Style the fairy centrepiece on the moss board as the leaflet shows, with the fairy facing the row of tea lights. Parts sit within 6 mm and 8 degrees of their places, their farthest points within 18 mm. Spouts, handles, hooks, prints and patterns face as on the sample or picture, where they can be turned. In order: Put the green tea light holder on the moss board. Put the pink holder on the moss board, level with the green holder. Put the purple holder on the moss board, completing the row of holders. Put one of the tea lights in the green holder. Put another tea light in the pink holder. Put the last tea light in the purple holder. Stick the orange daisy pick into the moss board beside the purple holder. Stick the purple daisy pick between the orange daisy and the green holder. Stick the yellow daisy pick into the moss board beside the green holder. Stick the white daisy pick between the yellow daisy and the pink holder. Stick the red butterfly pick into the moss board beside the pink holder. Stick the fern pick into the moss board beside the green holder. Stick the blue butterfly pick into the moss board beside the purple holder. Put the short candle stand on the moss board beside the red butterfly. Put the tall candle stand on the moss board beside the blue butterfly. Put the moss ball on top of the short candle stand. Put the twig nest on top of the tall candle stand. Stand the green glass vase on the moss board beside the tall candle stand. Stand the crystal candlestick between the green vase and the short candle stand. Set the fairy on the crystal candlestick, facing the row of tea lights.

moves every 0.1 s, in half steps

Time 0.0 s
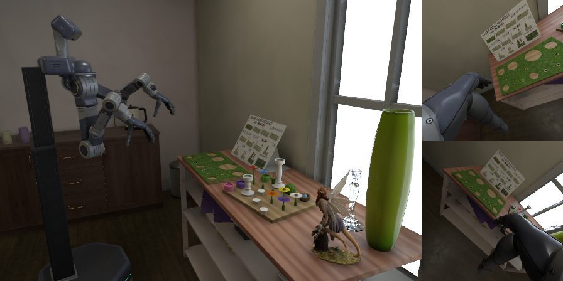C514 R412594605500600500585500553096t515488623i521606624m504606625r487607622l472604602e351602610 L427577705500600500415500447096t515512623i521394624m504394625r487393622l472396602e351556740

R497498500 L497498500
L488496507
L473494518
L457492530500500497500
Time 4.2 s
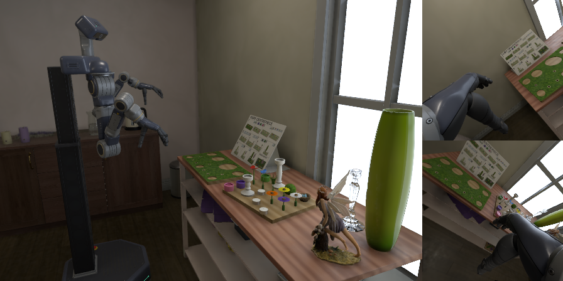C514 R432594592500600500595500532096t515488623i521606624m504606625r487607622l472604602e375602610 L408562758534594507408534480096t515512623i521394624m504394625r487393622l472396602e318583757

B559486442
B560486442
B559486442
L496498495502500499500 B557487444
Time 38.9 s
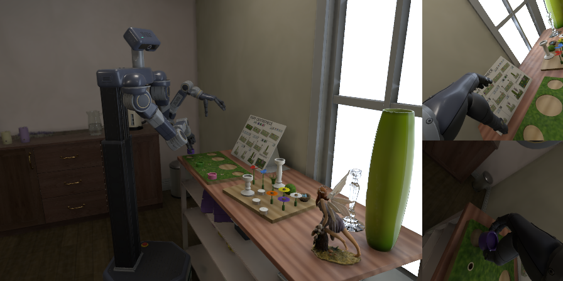C514 R463643735530596503489500599042t515518624i524575625m506574625r489543556l478542551e453598630 L505577719534594493408534518096t515512623i521394624m504394625r487393622l472396602e422598753

R483512508
R493510500
hold
hold
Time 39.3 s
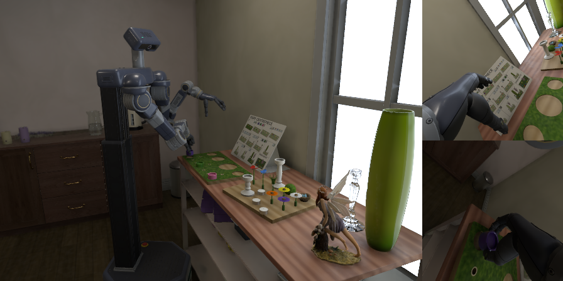C514 R461645736529596503489500599042t515518624i524575625m506574625r489543556l478542551e452598631 L505577719534594493408534518096t515512623i521394624m504394625r487393622l472396602e422598753

R497498500
hold
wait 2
R497504500
R496512501
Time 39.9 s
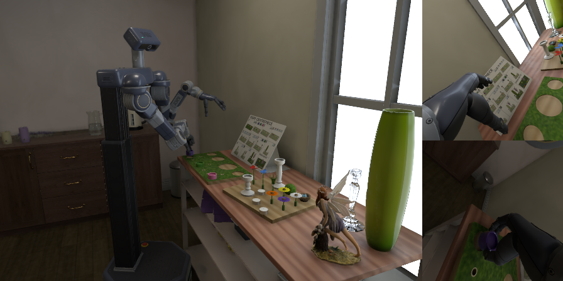C514 R461646736529596503489500599042t515518624i524575625m506574625r489543556l478542551e452598631 L505577719534594493408534518096t515512623i521394624m504394625r487393622l472396602e422598753

R496518498
R498518497
R497514500
R497510500
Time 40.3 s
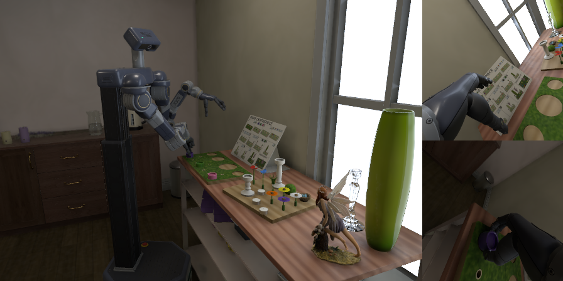C514 R461650736529596503489500599042t515518624i524575625m506574625r489543556l478542551e451599631 L505577719534594493408534518096t515512623i521394624m504394625r487393622l472396602e422598753

hold
hold
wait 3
Rt500507499i499496499m501497499
Rt500501500i500499500m500499500
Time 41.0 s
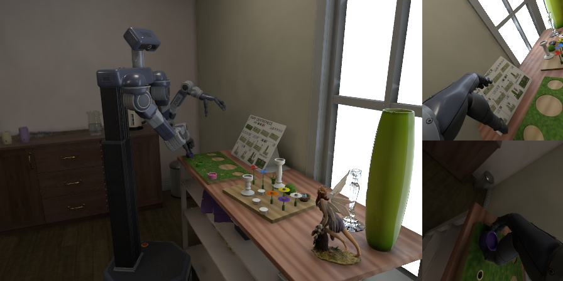C514 R461651736529596503489500599042t515518624i524575625m506575625r489543556l478542551e451599631 L505577719534594493408534518096t515512623i521394624m504394625r487393622l472396602e422598753

Rt500499500i500502500m500502500
Rt500497500i500503500m499503500
Rt500497500i500504500m500504500
Rt500492500i500507500m500508500r500499502l500499501
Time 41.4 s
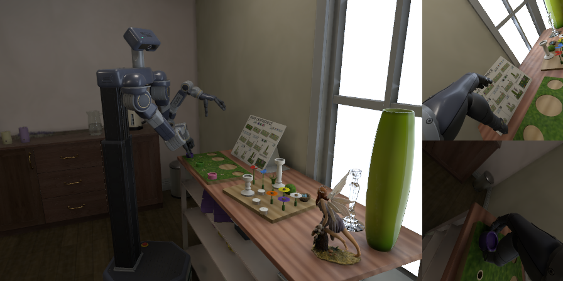C514 R461651736529596503489500599049t515514624i524579625m505578625r489543556l478542551e451599631 L505577719534594493408534518096t515512623i521394624m504394625r487393622l472396602e422598753

Rt500494500r500498506l501497503
Rr500499505l500499504
Ri500502500m501502500r500499503l501499503
R498500497r500499505l501500506
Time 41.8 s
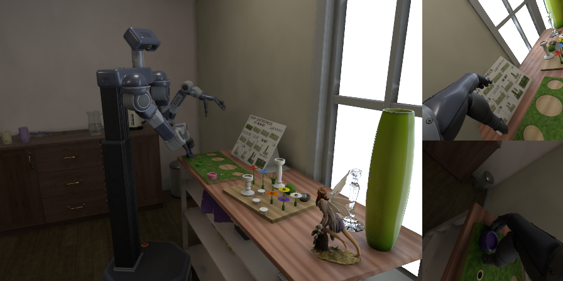C514 R461651736529596503489500599060t515509624i524584625m506584625r490541561l478540555e451599631 L505577719534594493408534518096t515512623i521394624m504394625r487393622l472396602e422598753

R498492497
R499478498r500500504
R501462494
R504452485r500500501e517494490
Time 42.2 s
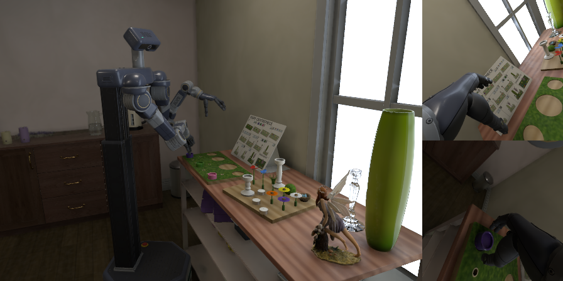C514 R461645736529596503489500599061t515509624i524584625m507584625r490540565l479540559e452599631 L505577719534594493408535518096t515512623i521394624m504394625r487393622l472396602e422598753

R516454461500502500500
R532464429501506502500
R542478406501512502500
R546484401501520502500
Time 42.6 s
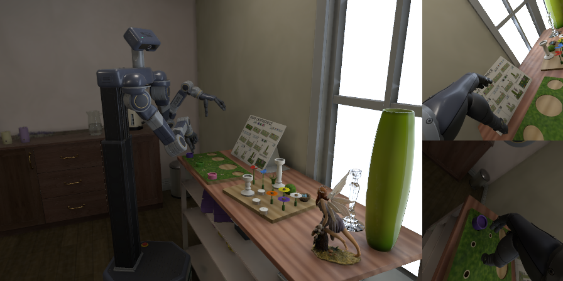C514 R469638720529596503496498600061t515509624i524584625m507584625r490540566l479540559e454603619 L505577719534594493408534518096t515512623i521394624m504394625r487393622l472396602e422598753

R546486401501526502500
R544486402504530502500
R544486402504532502500
R546486401502534503500
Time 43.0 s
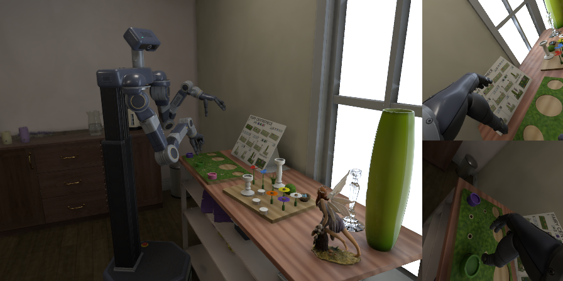C514 R479635698527596500518495598061t515509624i524584625m507584625r490540566l479540559e444611603 L505577719534594493408535518096t515512623i521394624m504394625r487393622l472396602e422598753

R547486400502536503500
R547486400505536504500
R546488401505536504500
R546488401502536503500
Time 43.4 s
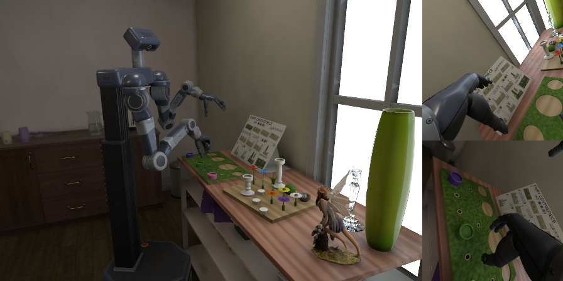C514 R489632676523597497544492589061t515509624i524584625m507584625r490540566l479540559e431616596 L505577719534594493408535518096t515512623i521394624m504394625r487393622l472396602e422598753

R546486401502536503500
R546486401502536503500
R546486401504536502500
R546486401504534502500
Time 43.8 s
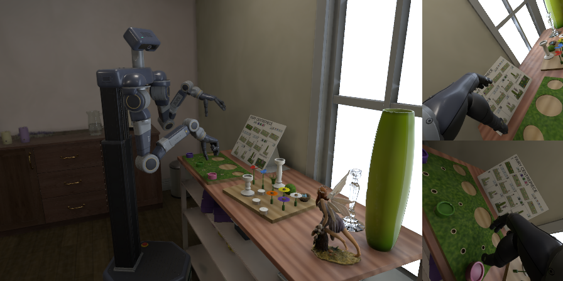C514 R500629655520598494567491574061t515509624i524584625m507584625r490540566l479540559e422617594 L505577719534594493408534518096t515512623i521394624m504394625r487393622l472396602e422598753

R544486402505534504500
R544486402505534504500
R546486401502536503500
R547484402502536503500
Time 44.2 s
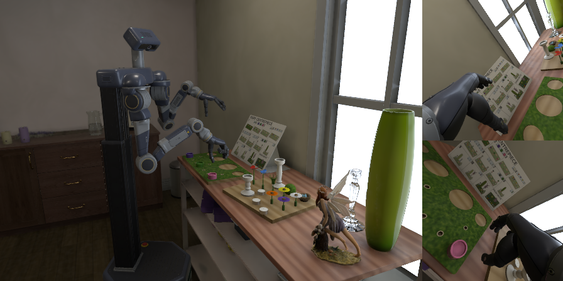C514 R510626633515599493584491553061t515509624i524584625m507584625r490540566l479540559e421617594 L505577719534594493408535518096t515512623i521394624m504394625r487393622l472396602e422598753

R547484402505534504500
R546486401505534504500
R544486399504536502500
R544484402504536502500e538492477
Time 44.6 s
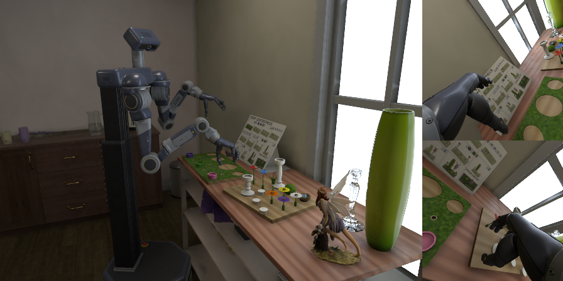C514 R521623611511599493596492528061t515509624i524584625m507584625r490540566l479540559e427616592 L505577719534594493408534518096t515512623i521394624m504394625r487393622l472396602e422598753

R544484402504534502500e542490473
R546486401505534504500
R546486401505534504500
R544484402502534503500
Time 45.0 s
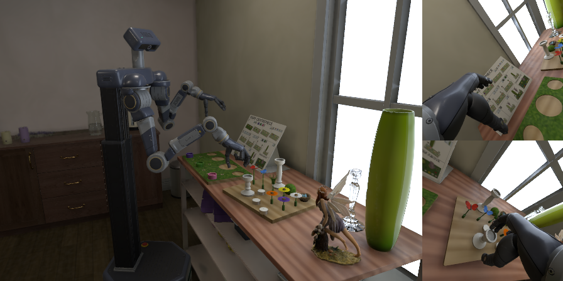C514 R531620590506600495600494502061t515509624i524584625m507584625r490540566l479540559e437614586 L505577719534594493408534518096t515512623i521394624m504394625r487393622l472396602e422598753

R544484402502536503500
R544484402504536502500
R546486401504534502500
R546492401504534502500
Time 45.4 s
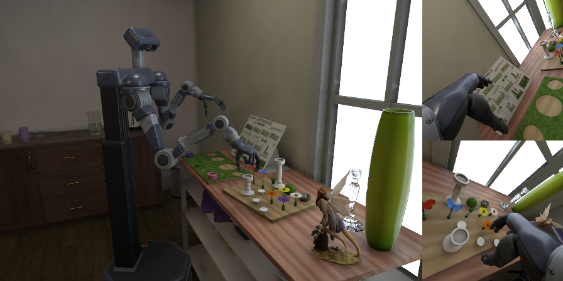C514 R541617568502600497597497475061t515509624i524584625m507584625r490540566l479540559e448608580 L505577719534594493408535518096t515512623i521394624m504394625r487393622l472396602e422598753

R544502402504532502500
R542514403504528502500
R540532410503524500500
R534556422500518500500
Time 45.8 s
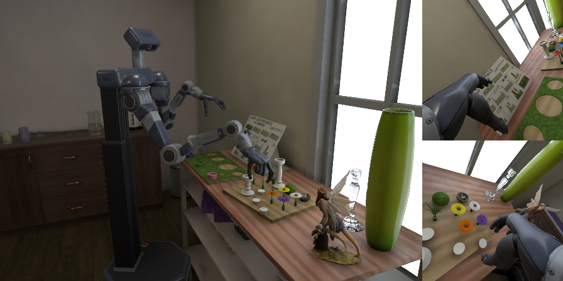C514 R551622547500600500590500456061t515509624i524584625m507584625r490540566l479540559e456601575 L505577718534594493408535518096t515512623i521394624m504394625r487393622l472396602e422598753

R527570442500510500500
R515574464499504498500
R507566482499502498500
R501552494
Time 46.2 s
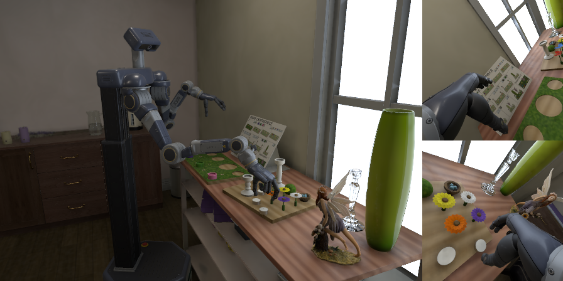C514 R555637540499600501588501452061t515509624i524584625m507584625r490540566l479540559e458599573 L505577718534594493408534518096t515512623i521394624m504394625r487393622l472396602e422598753

R498534501
R498520501
R500510500
hold
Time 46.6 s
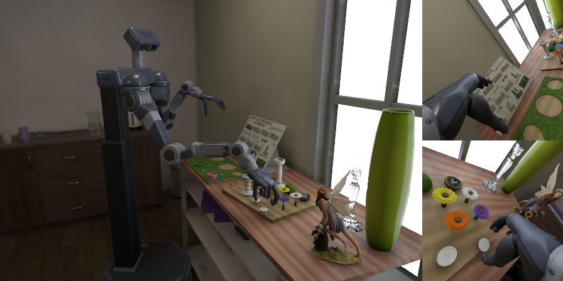C514 R555642540500600500588501453061t515509624i524584625m507584625r490540566l479540559e457600574 L505577718534594493408534518096t515512623i521394624m504394625r487393622l472396602e422598753

hold
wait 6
R494504499t500505500i500495500m500495500
R493512498
R493520498t500505500i500495500m500495500
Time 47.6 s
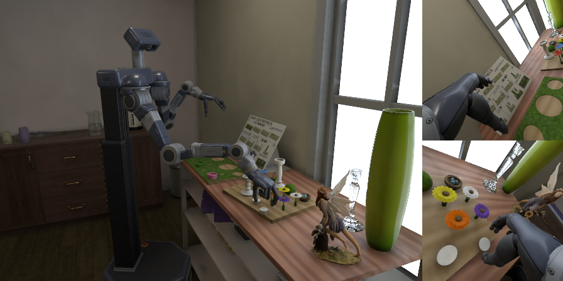C514 R554643540500600500588500453054t515512624i524581625m507581625r490540566l479540559e457600574 L505577719534594493408534518096t515512623i521394624m504394625r487393622l472396602e422598753

R493526498t500504500i500499500
R496528498499502498500t500502500i500499500
R497528500t500504500i500497500m500497500
R498522501t500499500i500499500m499500500
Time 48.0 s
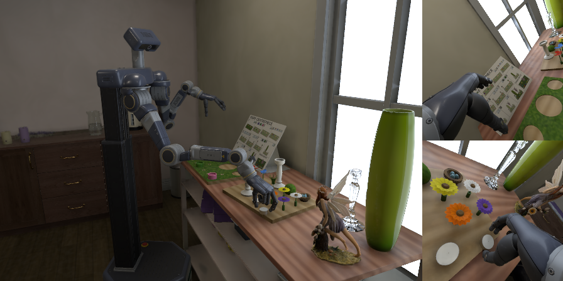C514 R554649539500600500588500452048t515515624i524579625m507578625r490540566l479540559e456601575 L505577718534594493408534518096t515512623i521394624m504394625r487393622l472396602e422598753

R497514500t500499500m500501500
R497506500i500501500m500501500
hold
hold
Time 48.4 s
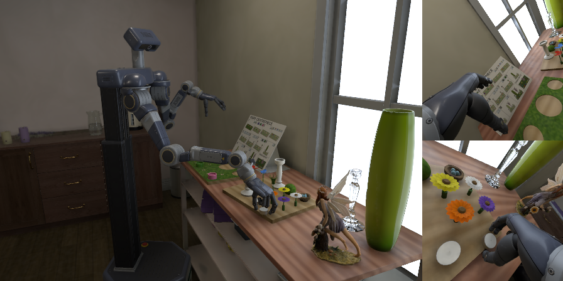C514 R554651539500600500588500452049t515515624i524578625m506579625r490540566l479540559e455602575 L505577718534594493408534518096t515512623i521394624m504394625r487393622l472396602e422598753

hold
Rt500509500i500491500m500491500
Rt500512500i500488500m500488500
Rt500512500i500488500m500488500
Rt500509500i500494500m500494500
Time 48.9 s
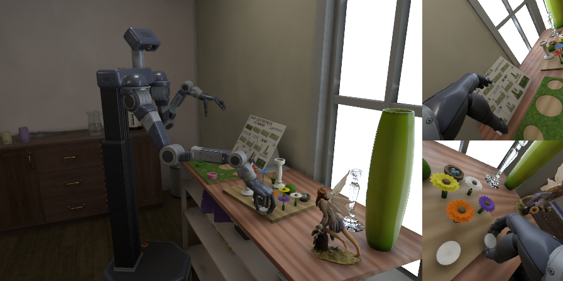C514 R554651539500600500588499452031t515522625i524569626m506569626r490540566l479540559e455602575 L505577718534594493408534518096t515512623i521394624m504394625r487393622l472396602e422598753

Rt500502499i499498499m500499499
Rt501506498i499497499m500498498r500500499l500500499
Rt501511497i499495498m500495497r500500497l500500497
Rm500495498l501500497
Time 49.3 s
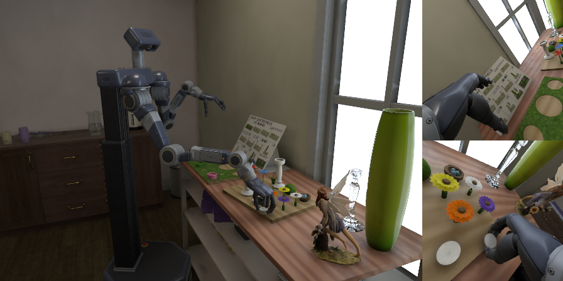C514 R554651539500600500588500452031t515523624i524569625m506568625r490540564l478540558e455602575 L505577718534594493408534518096t515512623i521394624m504394625r487393622l472396602e422598753

R498492501t501512498i499493499m500494499r500500497
R498482501r500500497l501501498
R497472500l500500498
R496460501r500500497l500500498
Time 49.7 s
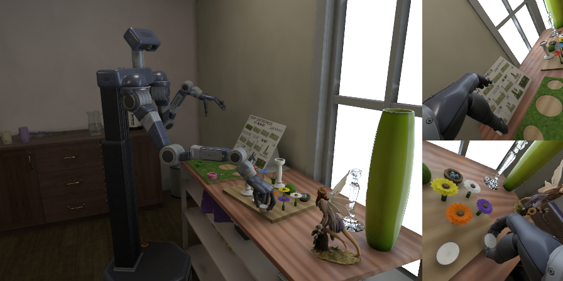C514 R554647540500600500588500452030t515523624i524568626m507568626r490540561l479540555e455602575 L505577718534594493408534518096t515512623i521394624m504394625r487393622l472396602e422598753

R481458514500498500500r500501497l500500498
R458468534
R438482551501496502500r500501498l500501498
R425490564500492500500
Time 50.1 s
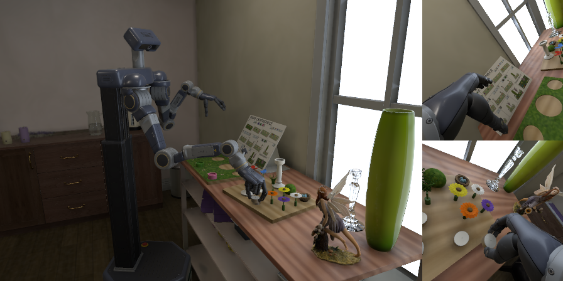C514 R544641548500600500589499454030t515523624i524568626m507568626r490541558l478541553e448607578 L505577718534594493408534518096t515512623i521394624m504394625r487393622l472396602e422598753

R417496570500488500500r500501498l500501498
R416498571501484502500
R417498570501482502500
R417498570501482502500r500501499
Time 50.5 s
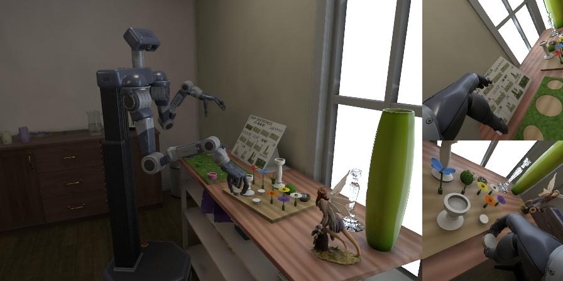C514 R526640563501600499594499465030t515523624i524568626m507568626r490541557l478541551e431615587 L505577719534594493408534518096t515512623i521394624m504394625r487393622l472396602e422598753

R417498570501482502500
R417498570503482500500
R418498574503482500500
R422496576500482500500
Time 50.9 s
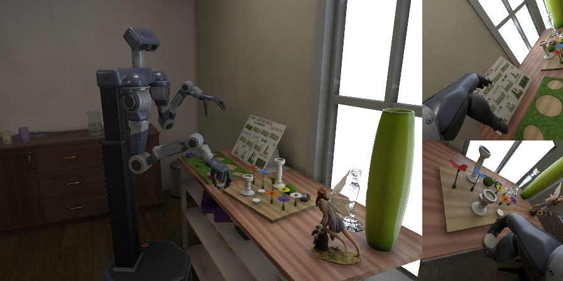C514 R508639579501600500598499478030t515523624i524568626m507568626r490542556l478541551e414618597 L505577719534594493408534518096t515512623i521394624m504394625r487393622l472396602e422598753

R426496578500482500500
R431498582501482502500
R438498587501482502500
R444496592501482502500e436480525
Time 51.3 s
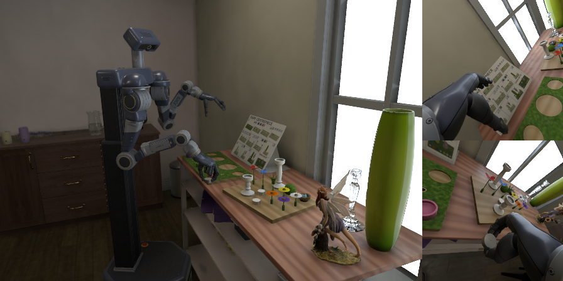C514 R493639598501600500600499492030t515523624i524568626m507568626r490542556l478541551e396615604 L505577719534594493408534518096t515512623i521394624m504394625r487393622l472396602e422598753

R452496596500482500500e446482515
R460496597500482500500e458486501
R467498600501482502500
R474496602501482502500
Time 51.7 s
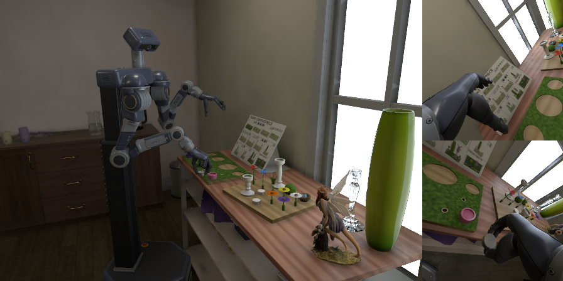C514 R485638620500600500600500505030t515523624i524568626m507568626r490542556l478541551e387612605 L505577719534594493408534518096t515512623i521394624m504394625r487393622l472396602e422598753

R481496604500482500500
R486496605502482499500
R491498604503482500500
R492496606501482502500
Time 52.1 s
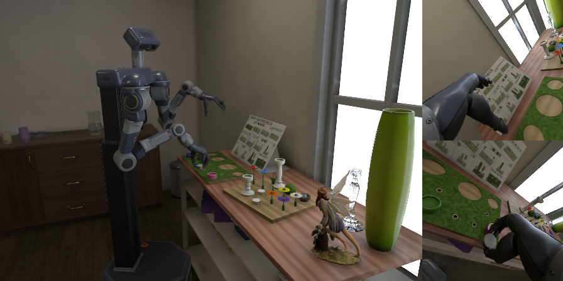C514 R483637644500600500598500519030t515523624i524568626m507568626r490542556l478541551e394615599 L505577719534594493408535518096t515512623i521394624m504394625r487393622l472396602e422598753

R492496606500482500500
R494496605502482499500
R492496603503484500500
R491496604501486502500
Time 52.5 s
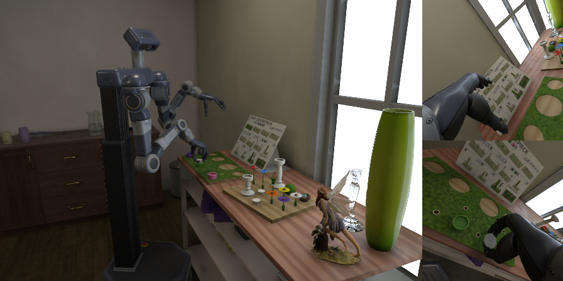C514 R481637668501600500595499531030t515523624i524568626m507568626r490542556l478541551e422617593 L505577719534594493408534518096t515512623i521394624m504394625r487393622l472396602e422598753

R492496599500488500500
R492496586502492499500
R495502566503496500500
R496510545
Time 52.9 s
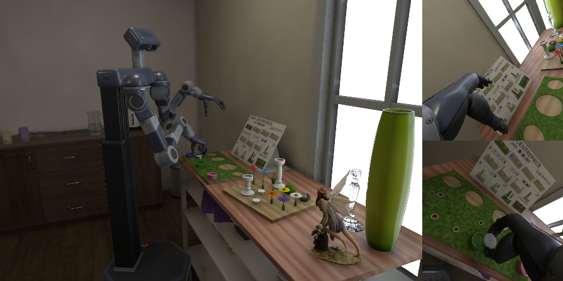C514 R480637685501600500593500536030t515523624i524568626m507568626r490542556l478541551e444612600 L505577719534594493408534518096t515512623i521394624m504394625r487393622l472396602e422598753

R496514525
R497512510
R498506501
hold
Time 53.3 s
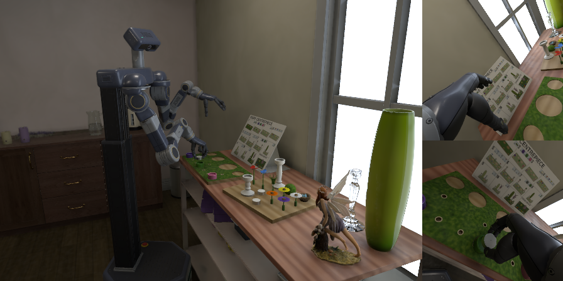C514 R480640688500600500593500536030t515523624i524568626m507568626r490542556l478541551e446611603 L505577719534594493408534518096t515512623i521394624m504394625r487393622l472396602e422598753

hold
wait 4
R500506497
R503512498
R502516499
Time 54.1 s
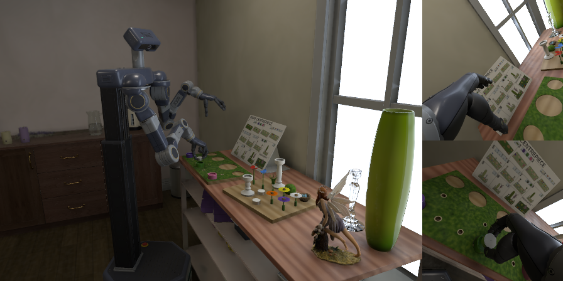C514 R480641688500600500593499536030t515523624i524568626m507568626r490542556l478541551e445611602 L505577719534594493408534518096t515512623i521394624m504394625r487393622l472396602e422598753

R499516498
R498518497
R498516497
R499512498
